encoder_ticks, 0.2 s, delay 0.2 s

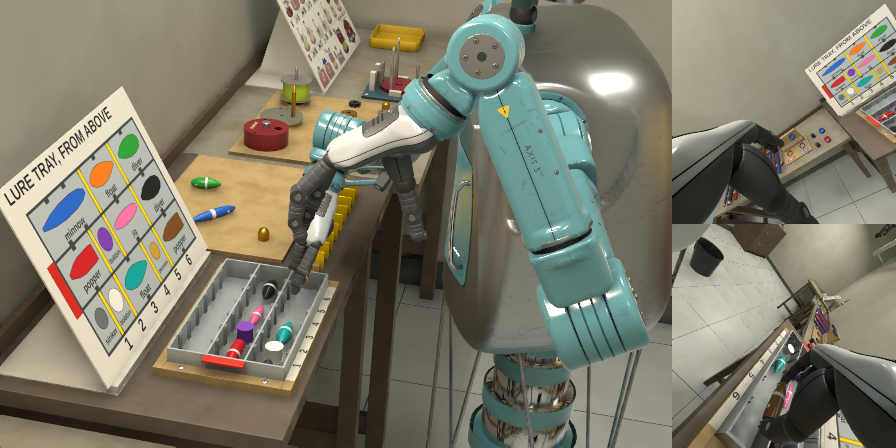R joints 39 24 -55 128 -144 80 171, 371 -2 59, 20 -3 -98, 22 97 2, 36, tips 14 11 124, 15 80 125, 7 44 64. L joints -4 77 75 118 95 -115 18, 309 475 389, 0 0 -100, -100 0 0, 96, tips 15 12 123, 21 -106 124, 4 -106 125. Torso joints 261. Base. Camera 352 1483 900, -2 -89 -45, -100 -1 5
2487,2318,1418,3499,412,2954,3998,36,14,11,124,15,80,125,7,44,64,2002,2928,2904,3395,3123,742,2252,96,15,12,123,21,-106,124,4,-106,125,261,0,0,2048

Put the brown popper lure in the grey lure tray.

2402,2292,1462,3459,385,2930,3895,21,14,19,123,16,73,125,7,44,64,2003,2930,2905,3394,3124,742,2252,96,15,12,123,21,-106,124,4,-106,125,260,0,0,2048
